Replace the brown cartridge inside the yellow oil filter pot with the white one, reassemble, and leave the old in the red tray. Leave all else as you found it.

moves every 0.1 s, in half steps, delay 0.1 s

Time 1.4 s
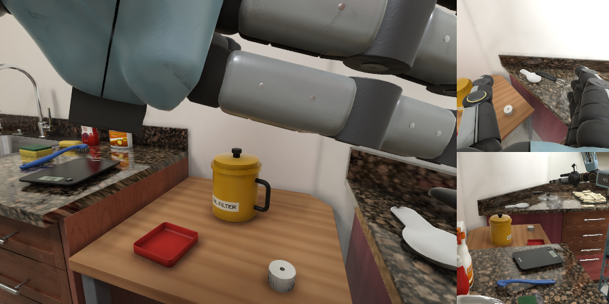C515 R516502298585523548548505413152t500408676i530590678m500590678r470590678e475377299

hold
Ri500503499r500503499
Ri500513494r500513494
Ri500520490r500520490
Ri500528482r500528482
Ri500522485r500522485
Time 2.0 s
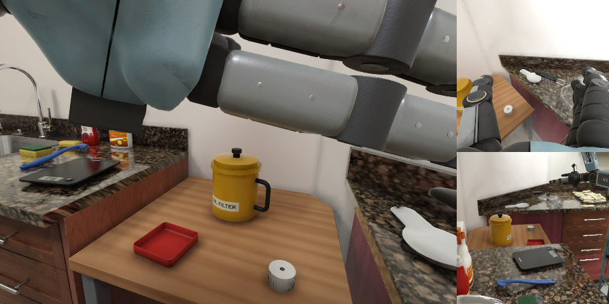C515 R516502298585523548548505413152t500408676i530605672m500590678r470605672e475377299

Ri500515489r500515489
Ri500508494r500508494
hold
hold
R500500506t500504500m500497500
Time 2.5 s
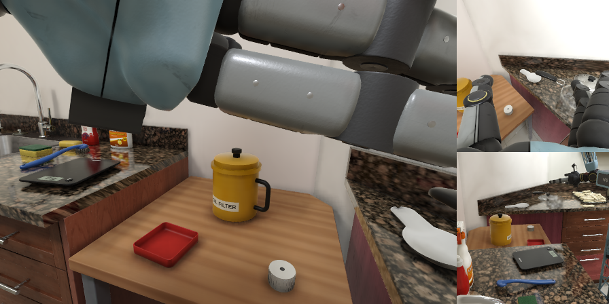C515 R516502298585523548548505413152t500407676i530624657m500590678r470624657e475377299

R498502513498500501500t500507500m500493500
R495504528495500504500t500510500m500490500
R494506545494498508500t500511500m500489500
R496508562492498509500t500510499m500490499
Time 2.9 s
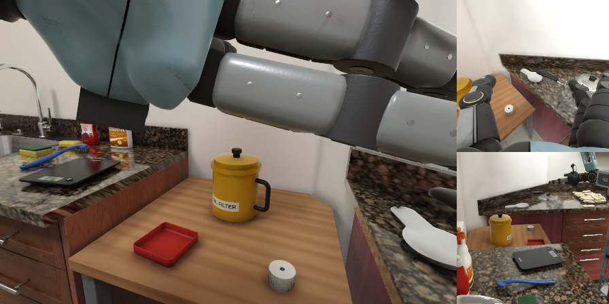C515 R515503301584525548548505413146t500414676i530625657m500583679r470625657e475376302

R495510576491498511500t500508499m500490499
R493510583488498513500t500506499m500490499
R490512586488496513500t500506500m500489500
R490512586488496513500t500507500m500489500e457466572
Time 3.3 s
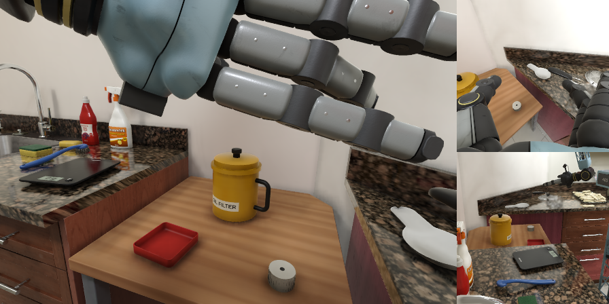C515 R514505317581535547549503413122t500425676i530625657m500570678r470625657e469370314

R493512586488496513500t500508500m500488500
R493510589488496513500t500508500m500488500
R491510587488496513500t500509500m500488500
R492512584488496513500t500509500m500488500
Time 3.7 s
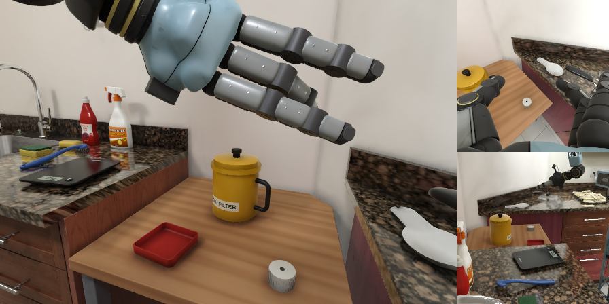C515 R512508336576546546552500415101t500432676i530625657m500556678r470625657e459363328

R493512586488496513500t500509500m500488500
R493512586489496515500t500509500m500488500
R493510586491496514500t500509500m500490500e453480546
R492512584489494512500t500509500m500495500
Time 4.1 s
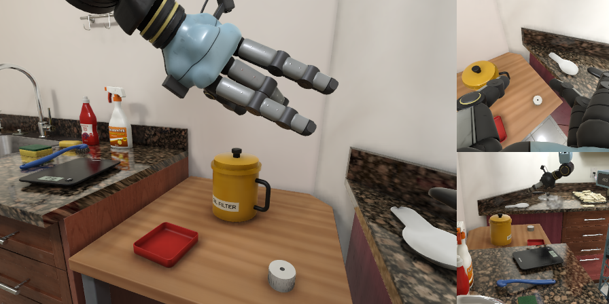C515 R510512354569557544555498416078t500441676i530625657m500542678r470625657e449357339

R491512587488494513500t500509500m500496500
R493510586489496515500t500511500
R493510586491496514500t500512500
R493512586491494514500t500501500
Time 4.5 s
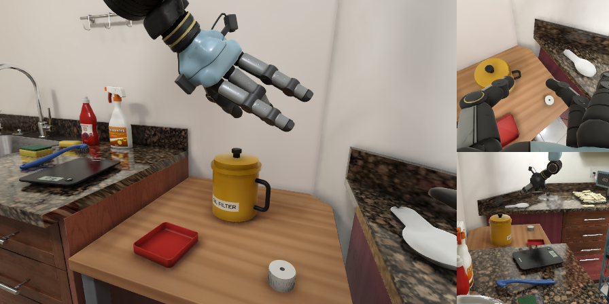C515 R508514373561567542558497419062t500451676i530625657m500536678r470625657e440355348

R493514586488494513500t500503499i500498502m500493499r500498502
R493512586488494513500t500502500i500499500m500500501r500499500
R493512586491494514500t500505500e481506530
R492512584491494514500t500505500i500501499m500503500r500501499e488510526
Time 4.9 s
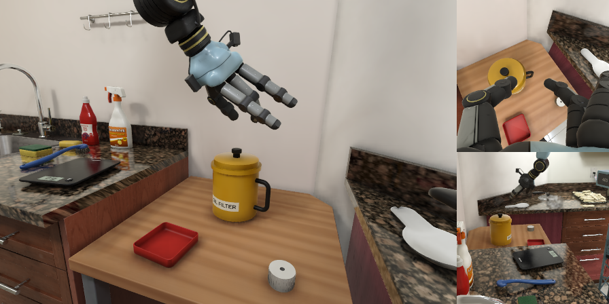C515 R506518395551577538562497422053t500457676i530623659m500533678r470623659e434355356

R493512583491492514500t500501500i500503497m500499499r500503497e494512524
R495510576492494512500t500503500i500505496m500501500r500505496
R494508566494496511500i500505496r500505496
R495506546497496508500i500504496r500504496
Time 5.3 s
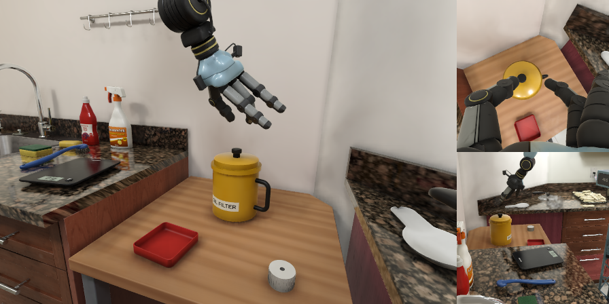C515 R504521410543583535566497425051t500460676i530621660m500534678r470621660e433358360

R498502528498496504500i500501499r500501499
R499502514i500501499r500501499
R498500507i500503497r500503497
R498500501500500500500i500503497r500503497
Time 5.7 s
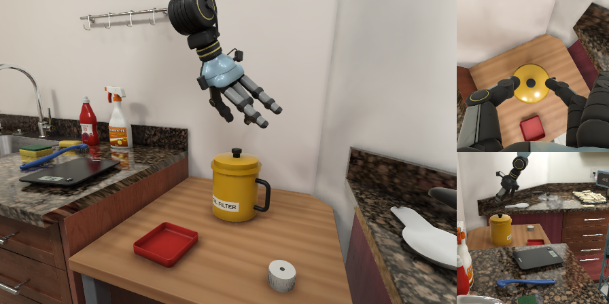C515 R503522418539586534568498426050t500462676i530623659m500536678r470623659e434360362

hold
hold
R500506500
R499516498
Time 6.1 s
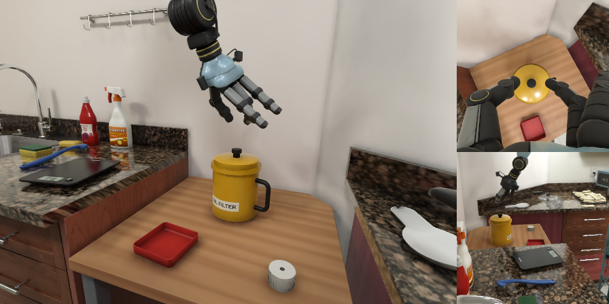C515 R503522418539586534568498426050t500462676i530623659m500536678r470623659e434360362

R499536498
R499556498
R500566500
R499566498
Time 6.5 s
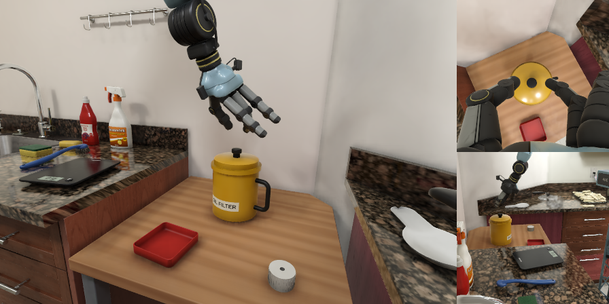C515 R503529418539586534568498426050t500462676i530623659m500536678r470623659e436365365

R499552498502500499500
R500536500
R500518500
R499506498
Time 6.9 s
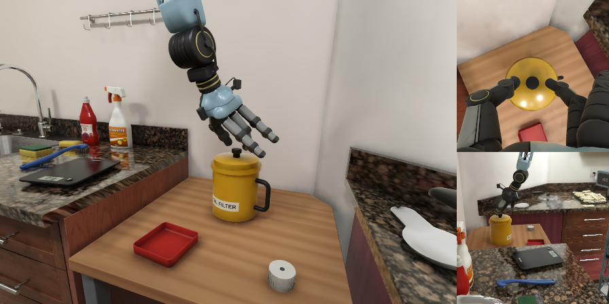C515 R503541417539585534568498426050t500462676i530623659m500536678r470623659e440374370

hold
hold
R500500500i500502498m500499500r500502498
R500506500t500504500m500496500
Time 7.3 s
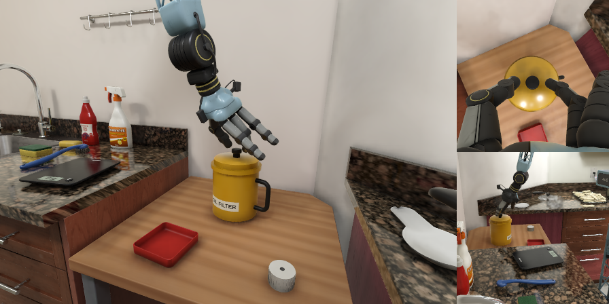C515 R503542417539585534568498426050t500462676i530622659m500536678r470623659e440375370

R500510500t500505500m500494500
R498514501t500505500
R498512501t500505500m500494500
R499508498t500505500m500494500
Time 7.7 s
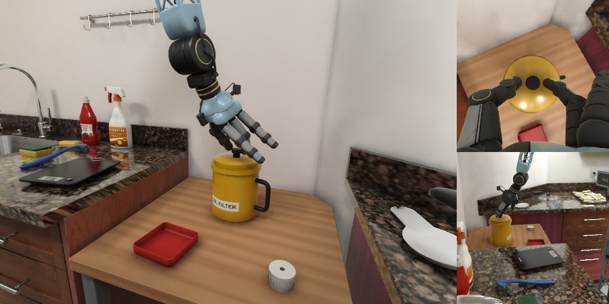C515 R503544418539585534567498426039t500467676i530621660m500530678r470622660e441377371

Rt500505500m500494500
Rt500505500m500494500
Rt500505500m500494500
Rt500505500m500494500
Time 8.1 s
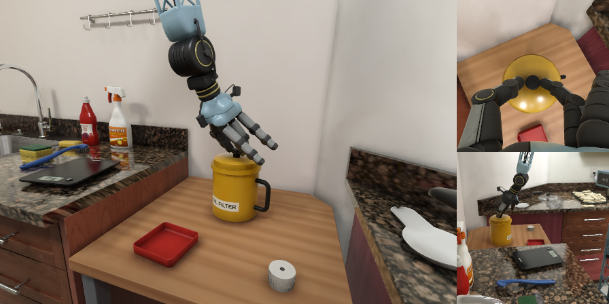C515 R503545417539585534567498426029t500472676i530621660m500524679r470622660e441377371

Rt500505500m500500499
Rt500503499m500493498
Rt500508497i500499500m500484494r500499500
Rt500513494i500496504m500475490r500496504
Rt500514495i500493506m500475490r500493506
R500498500t500515495i500493505r500493505
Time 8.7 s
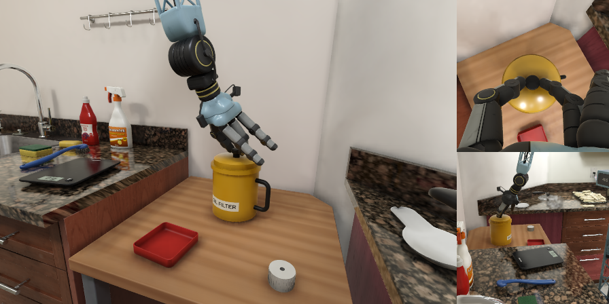C515 R503545417539585534568498426023t500475675i530617663m500521678r470618663e441377371

R500488500t500515495i500493505r500493505
R500474500i500493505r500493505
R498450501i500493504r500493505e480462486
R495434504500498500500e474450480
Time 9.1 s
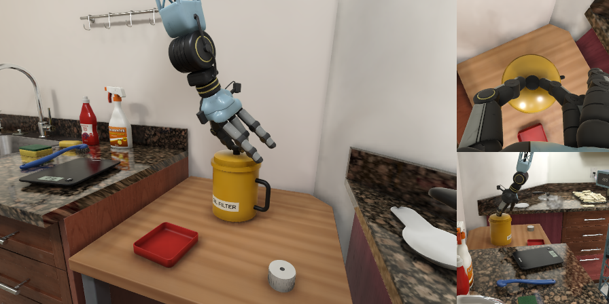C515 R503542417539585534567498426023t500475675i530610669m500521678r470610669e441375370

R489438515498494501500r500498501
R481456530498488501500i500495503r500501499
R473480551498480501500i500493503
R462498565498474501500
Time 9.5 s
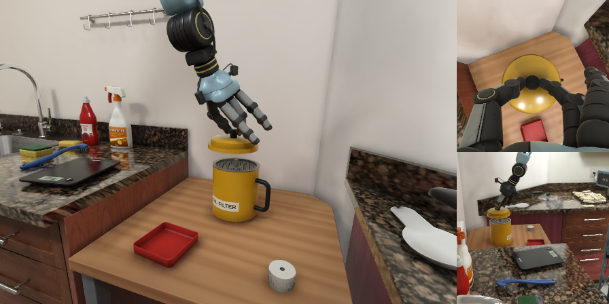C515 R499530424535586537574498433023t500475675i530602673m500521678r470603673e436366366

R457506572498472501500
R455508574498470501500i500496502
R455508574500470503500
R455510574501470502500
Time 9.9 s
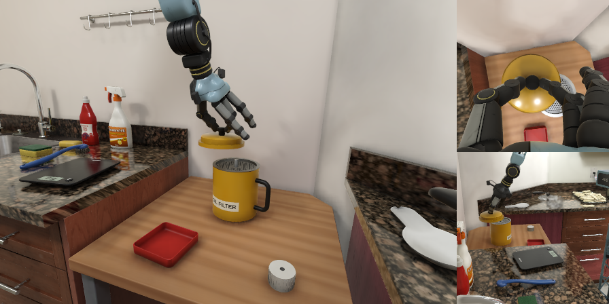C515 R490532438527587541586498448023t500475675i530597675m500521678r470603673e438368367

R457526572503472500500
R459546568503474500500
R465570554503478500500
R476584540504482499500
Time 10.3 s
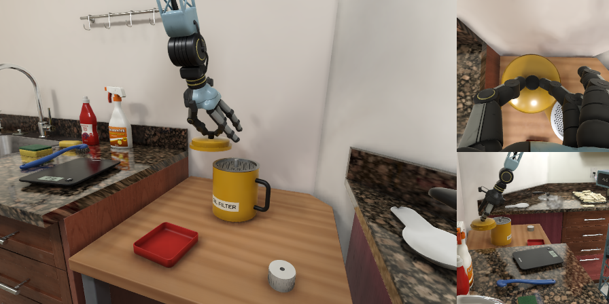C515 R481540454518587547594498467023t500475675i530595676m500521678r470603673e443377369

R481594527503488500500
R486598520503492500500e516588537
R488600516503494500500
R491596514502494499500
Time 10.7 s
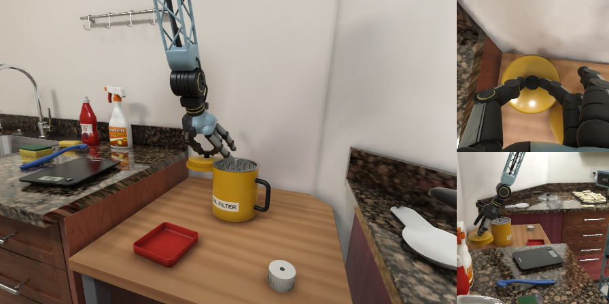C515 R477561460513586549597499476023t500475675i530595676m500521678r470603673e448395376

R495586507502496499500
R497574503
R497552500
R499530498
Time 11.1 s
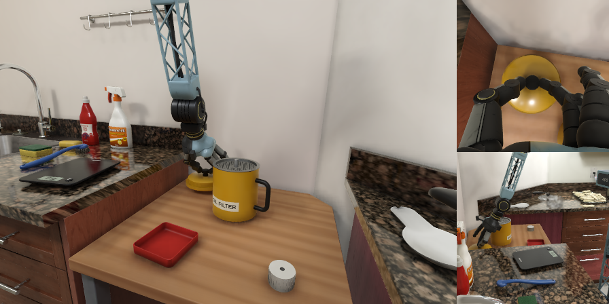C515 R476579462512586550598499478023t500475675i530595676m500521678r470603673e451413381

R500514500
R499510498
R499506498
hold
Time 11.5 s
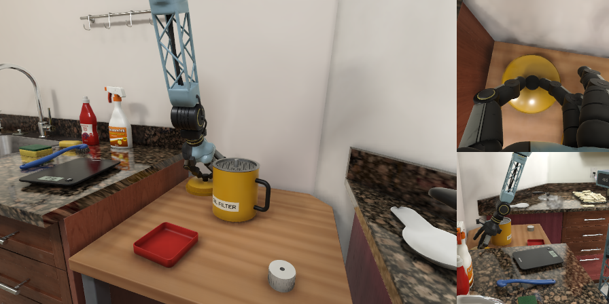C515 R476583462513585550598499478023t500475675i530595676m500521678r470603673e451417382

hold
Rt500512496m500482493r500504498
R500500500t500504499m500494498r500501499
Rt500499500m500501500r500499500
Rr500499501
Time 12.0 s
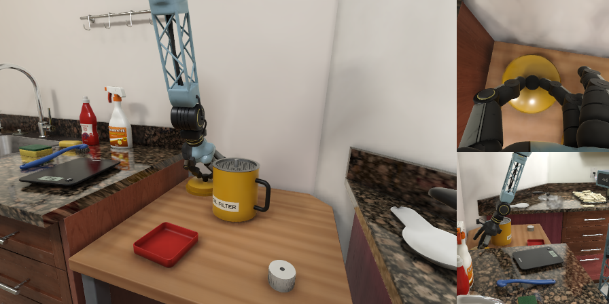C515 R476583462513585550597499478024t500474676i530595676m500522678r470604673e451417383

Rt500499500
Rt500499500m500500499
R499488498t500497500i500504498m500503500r500502499
R499472498t500492500i500512494m500508500r500508495
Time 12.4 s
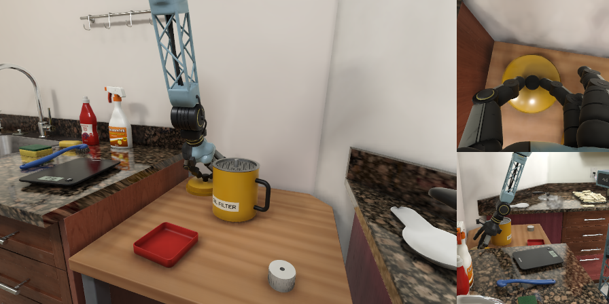C515 R476583462513585550597499478028t500473676i530595676m500523678r470604673e451417382

R502444499i500517491m500509500r500514490
R502418496t500496500i500516490m500506500r500511492
R506402489498504501500i500515489m500502500r500506495
R513396481497508500500i500513490r500509492
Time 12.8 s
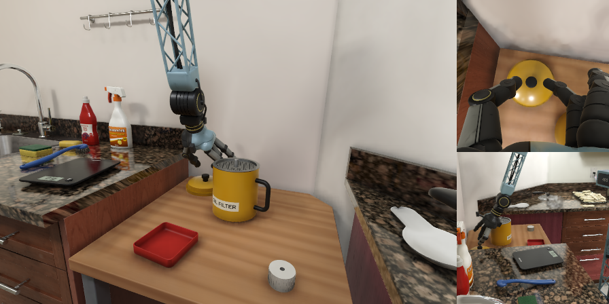C515 R476569461513585551597499477042t500466676i530611667m500531678r470614666e450407380

R519396470496512501500i500511492r500509492
R525404459496516501500r500511491
R537428442494522502500
R543452431494528502500r500507494
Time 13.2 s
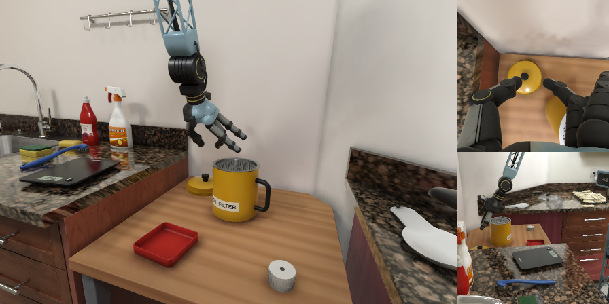C515 R481547454518586547594498467042t500466676i530624658m500531678r470620662e446386374

R546476422494530502500i500502498e473462497
R548490421496532501500e473476505
R549500420496534498500e477486510
R549502420496532498500e479492513
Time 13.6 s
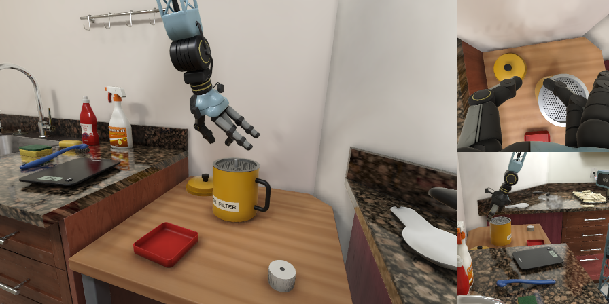C515 R491543437527588539584498446042t500466676i530623659m500531678r470625657e441377371

R546506422496530498500e480496517
R541506432497528497500e483502517
R530506450497522497500e486504515
R519504467497514497500e489504512
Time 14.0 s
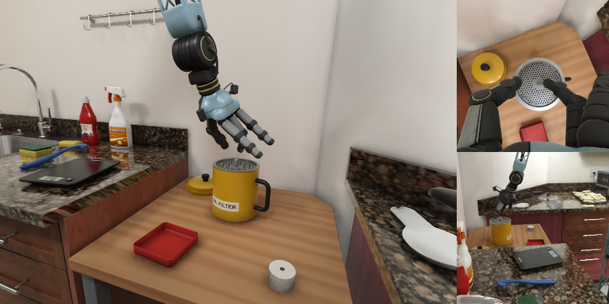C515 R501544421535589530570496429042t500466676i530623659m500531678r470625657e439376373

R510502484i500503497
R502502496499502498500
R500500500
hold
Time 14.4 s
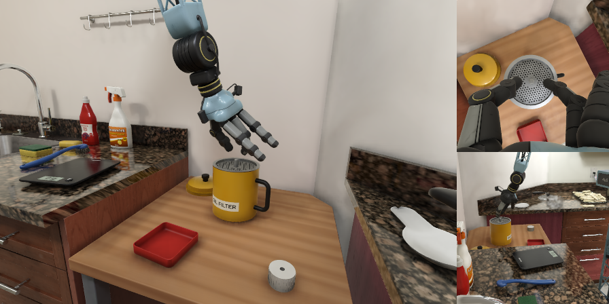C515 R503544417537588528567495426042t500466676i530623659m500531678r470625657e438376374

R500500500t500502500i500502498m500498500
R500510500t500505500m500495500
R498520501m500495500
R500530503t500505500m500495500
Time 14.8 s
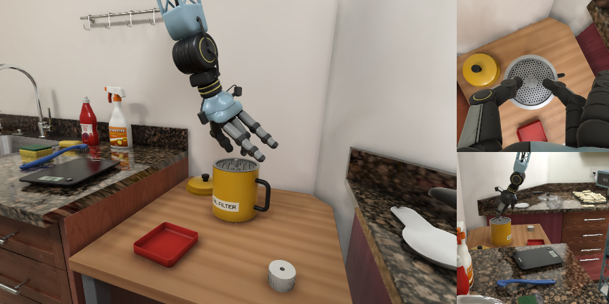C515 R503546417538588528567495426037t500469676i530622660m500529678r470625657e437377375

R501536502t500505500m500495500
R500532500t500505500m500495500
R499522498t500505500m500495500
Rt500505500m500495500
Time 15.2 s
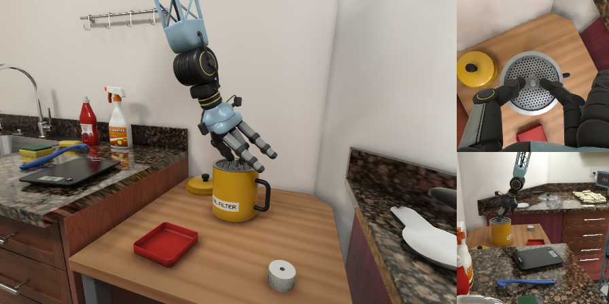C515 R503552418538588528567495426025t500474676i530621660m500523678r470625657e439383377

R500502500t500505500m500495500
R500500500t500505500m500495500
Rt500505500m500495500
Rt500505500m500495500
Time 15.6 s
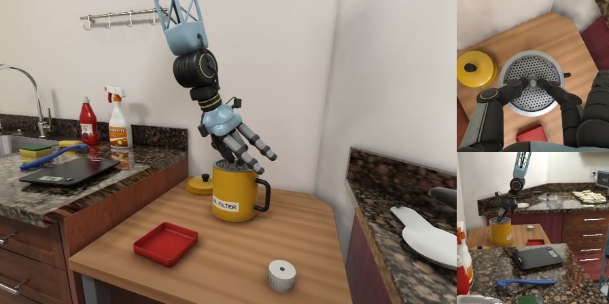C515 R503553418538588528567495426015t500480676i530621660m500517678r470625657e440384378

Rt500505500m500495500
Rt500501500m500497499
Rt500504498i500501499m500492496r500498502
Rt500507497i500497502m500487494r500494505
Rt500509496i500493505m500486494r500490508
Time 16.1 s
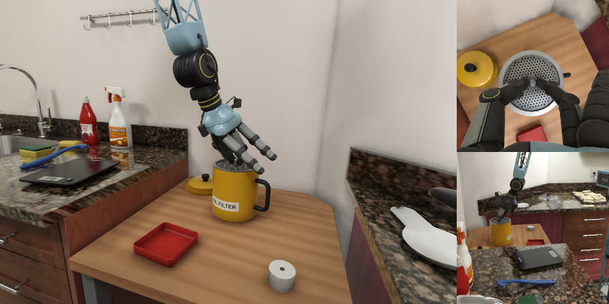C515 R503553418538588528567495426009t500482676i530621661m500514678r470624658e440384378

R500498500t500510496i500492506m500486494
R500486500i500495504r500492506
R500472500i500498501r500492505
R503454500500502500500r500492505
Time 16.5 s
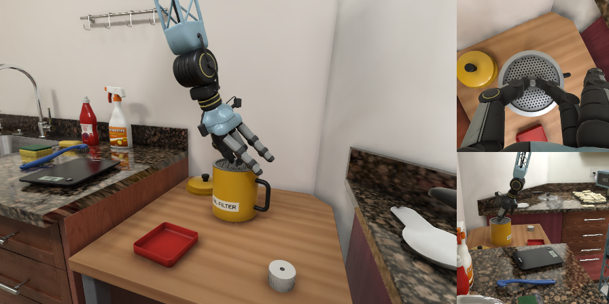C515 R503552418538588528567495426008t500483675i530609670m500514678r470615665e439383377

R510444502500504500500r500492505
R525456507500506500500i500502498r500492505
R542476514501510502500r500492505
R565492523500516503500r500492504
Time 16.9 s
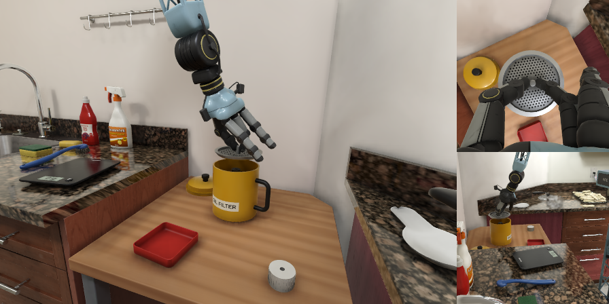C515 R507542419539588527564495424008t500483675i530603674m500514678r470604672e438376374

R586494528498520501500
R596496533500524500500
R598500534500524500500r500497501
R598514534499524498500
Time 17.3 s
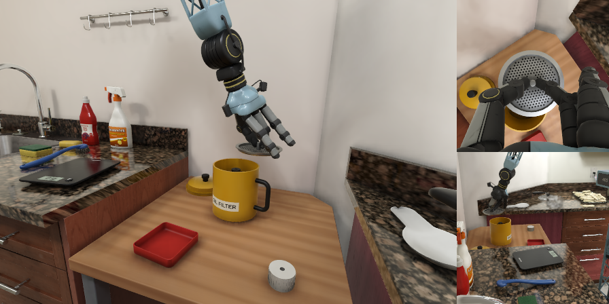C515 R523541424541589521553495415008t500483675i530602674m500514678r470597675e440383376

R596532531500524497500e516588534
R579556527500520497500
R565576520500516497500
R550592518502512496500
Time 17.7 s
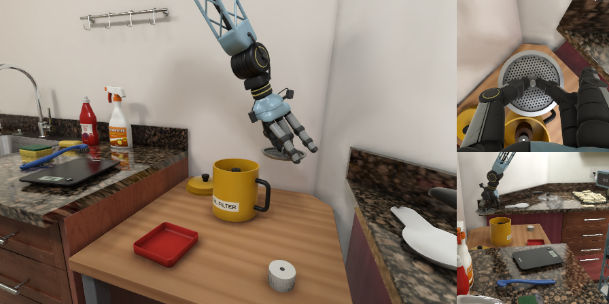C515 R543548431543589513538495408008t500483675i530602674m500514678r470595676e445401383

R539600514502510496500
R532602509502508496500
R525602507500506497500
R515598505502504499500
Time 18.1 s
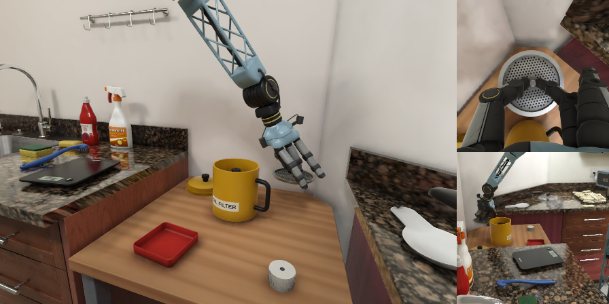C515 R553569434545589509530495405008t500483675i530602674m500514678r470595676e448428387

R507586502
R503562497
R502538499
R500522500
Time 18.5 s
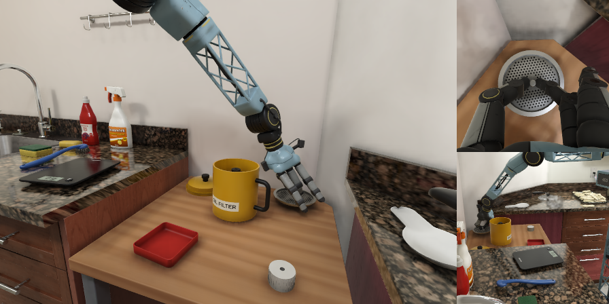C515 R555587435545589509528495404008t500483675i530602674m500514678r470595676e450448386

R499514498
R499506498
hold
hold
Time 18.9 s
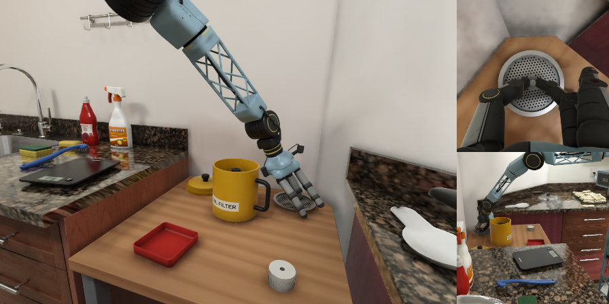C515 R556591435546588509528495404008t500483675i530602674m500514678r470595676e450451385

R500500500
R500502500
R500504500
R500498500
